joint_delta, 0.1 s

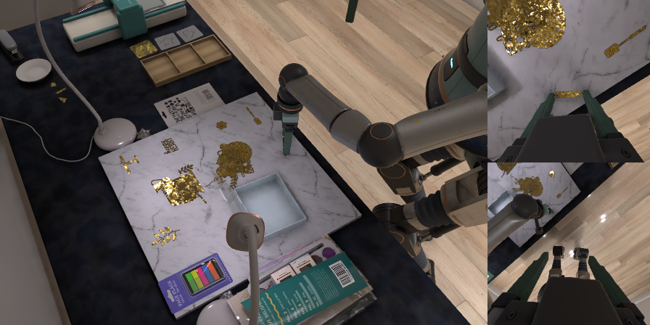R joints 130 -2 -100 64 -50 99 -115, 408 44 1121, 0 0 -100, 0 -100 0, 80. L joints 76 33 -88 79 79 -82 61, 508 180 773, 1 0 -100, 24 -97 0, 57. Torso joints 281. Camera 411 968 1708, 16 -58 -80, -97 -26 -1

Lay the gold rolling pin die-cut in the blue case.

R500499500498500501499500 L496499497505502503411499
